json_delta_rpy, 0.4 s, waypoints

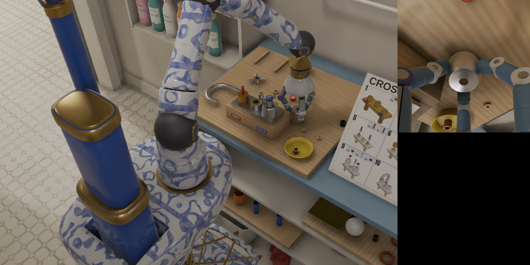R 473 -113 798, 1 -1 -100, 23 -97 1, 39, tips 0 -28 146, 24 13 146, -23 13 146. Base. Camera -485 -652 1799, 49 52 -70, 65 -76 -10

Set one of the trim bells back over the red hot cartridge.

{"arm": {"position": {"x": -7.4, "y": 13.0, "z": 72.1}, "rotation": {"roll": 0.5, "pitch": 0.0, "yaw": 0.0}, "grip": 0.17, "thumb": {"thumb_x": 0.0, "thumb_y": 12.3, "thumb_z": -4.3}, "index": {"index_x": -16.0, "index_y": -8.2, "index_z": -7.2}, "middle": {"middle_x": 16.2, "middle_y": -9.6, "middle_z": -7.3}}, "base": {"forward": 0.0, "left": -0.1, "turn_left": -0.1}}
